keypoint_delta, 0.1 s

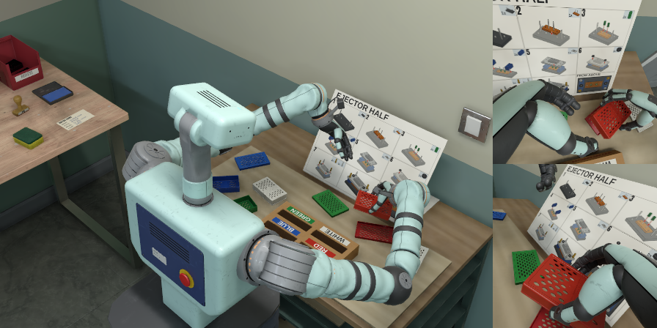R 352 1225 1362, -47 86 19, 30 -5 95, 57, tips 13 5 104, 18 75 105, 3 75 105. L 271 1109 1437, 27 62 -74, -45 -59 -67, 46, tips 13 -10 105, 18 -68 105, 4 -69 105. Base. Camera 1353, -1 62 78, 100 2 0

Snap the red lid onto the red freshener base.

R494513503531512498519518471t501520498i500488500m500491499 L500500500497496498501502503t500500500i500500500m500500500 B500500500
